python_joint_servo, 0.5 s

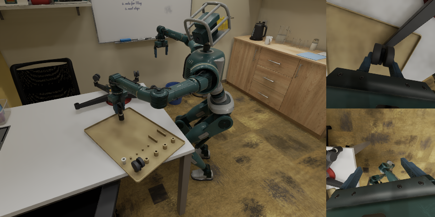R joints 113 79 -88 109 -78 112 -104, 368 -401 232, 1 0 -100, -70 -72 -1, 110. L joints 88 47 -84 80 87 -92 -1, 546 292 98, 4 -2 -100, -56 -83 -1, 43. Torso joints 238. Base. Camera 168 1187 733, 10 -82 -56, -99 -11 -1
right.servo_j([1.970, 1.384, -1.530, 1.895, -1.358, 1.947, -1.818])
right.gripper.move(0.110)
left.servo_j([1.531, 0.820, -1.466, 1.398, 1.524, -1.598, -0.019])
left.gripper.move(0.043)
torso.move(0.238)
base.move(0.000, 0.000, 0.000)

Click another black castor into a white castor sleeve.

right.servo_j([1.972, 1.382, -1.528, 1.891, -1.356, 1.952, -1.819])
left.servo_j([1.533, 0.921, -1.482, 1.863, 1.529, -1.605, 0.701])
left.gripper.move(0.034)
torso.move(0.236)
